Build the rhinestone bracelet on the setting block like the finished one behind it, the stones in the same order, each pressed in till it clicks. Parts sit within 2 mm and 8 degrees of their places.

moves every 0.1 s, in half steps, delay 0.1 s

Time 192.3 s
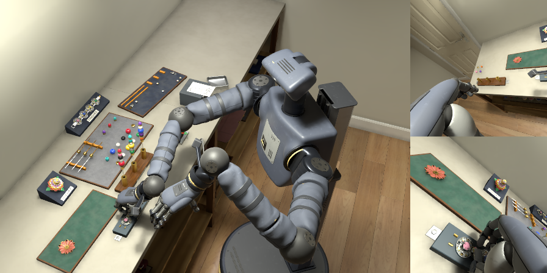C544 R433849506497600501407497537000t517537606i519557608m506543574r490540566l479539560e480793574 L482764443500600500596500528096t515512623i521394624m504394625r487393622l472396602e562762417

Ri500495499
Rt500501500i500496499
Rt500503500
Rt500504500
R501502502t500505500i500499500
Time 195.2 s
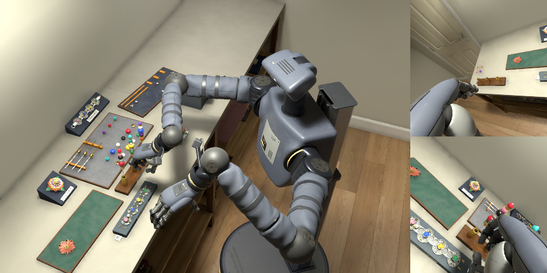C544 R447822538496600500403496524006t518531607i518563608m507543574r490540566l479539559e475780613 L482764444500600500596500528096t515512623i521394624m504394625r487393622l472396602e562762417

R530452594502490499500e530478603
R529454597501490497500e539482603
R526456599499490498500e549486601
R521460599500490500500e558488601
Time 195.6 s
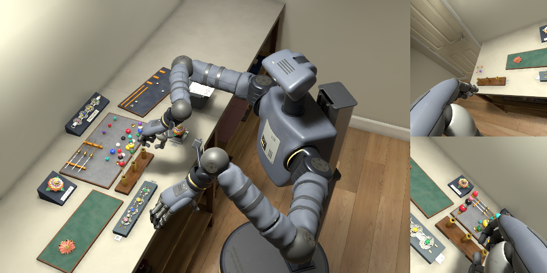C544 R454812559496600500402496517006t518531607i518563608m507543574r490540566l479539559e481775635 L482764443500600500596500528096t515512623i521394624m504394625r487393622l472396602e562762417

R518464600502492499500
R514470602502492499500
R510480607502492499500
R503486607500492500500
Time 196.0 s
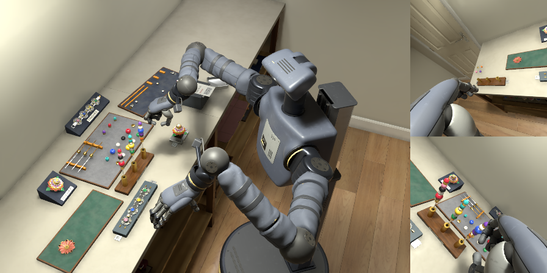C544 R458804581496600500401496510006t518531607i518563608m507543574r490540566l479539559e496774657 L482764443500600500596500528096t515512623i521394624m504394625r487393622l472396602e562762417

R499494607499494498500
R495504609500494500500
R492512606500494500500
R489518605500494500500
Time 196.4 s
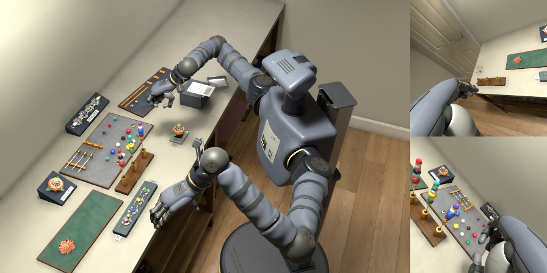C544 R458803605496600500400496505006t518531607i518563608m507543574r490540566l479539559e518777675 L482764444500600500596500528096t515512623i521394624m504394625r487393622l472396602e562762417

R486524605500496500500
R484530604502496499500
R484534604502496499500e571508517
R487538600500496500500e564510513
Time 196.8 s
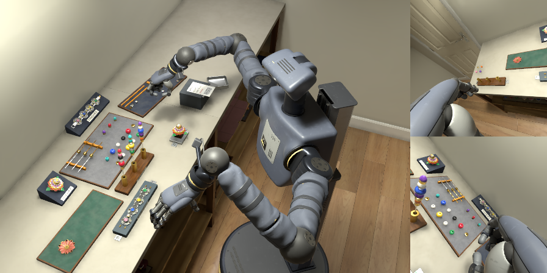C544 R455808628497600500400497501006t518531607i518563608m507543574r490540566l479539559e538779682 L482764444500600500596500528096t515512623i521394624m504394625r487393622l472396602e562762417

R487540600e556506510
R487544597501498502500e547502506
R489548596501498502500e538502504
R494550597500498500500e530502503
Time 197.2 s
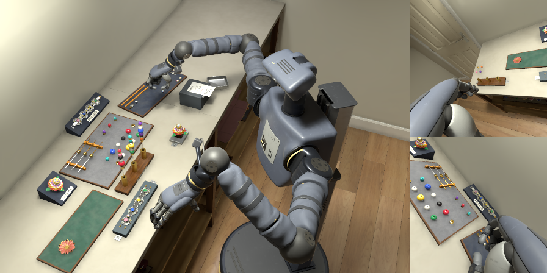C544 R452817650497600500400497498006t518531607i518563608m507543574r490540566l479539559e551781684 L482764444500600500596500528096t515512623i521394624m504394625r487393622l472396602e562762417

R495550596500498500500e523500502
R497552595e517500503
R498556592e510502502
R500560591e503504501
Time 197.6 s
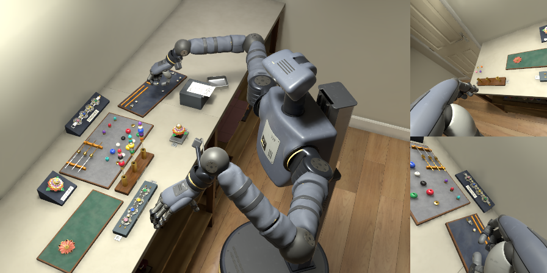C544 R451828671497600499400497497006t518531607i518563608m507543574r490540566l479539559e556781684 L482764444500600500596500528096t515512623i521394624m504394625r487393622l472396602e562762417

R503562583500498500500e496508500 Le497502499
R504560572
R501554553
R501544530503500501500
